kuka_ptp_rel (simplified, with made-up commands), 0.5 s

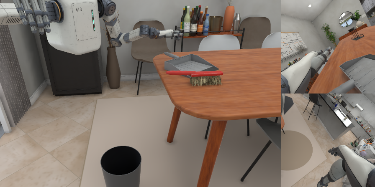R joints 97 80 -54 105 -102 102 -145, 402 -378 1103, -1 0 -100, 96 -27 -1, 96, tips 15 -12 123, 21 106 124, 4 106 125, -13 107 122, -28 104 102. L joints -24 30 20 132 153 76 -109, 349 472 878, 38 47 -80, -30 -76 -58, 0, tips 65 -96 80, 23 -81 105, 4 -84 111, -13 -78 106, -32 -69 91. Torso joints 507. Camera 1024 -675 1190, -58 68 -44, 77 64 -2

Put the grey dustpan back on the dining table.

END
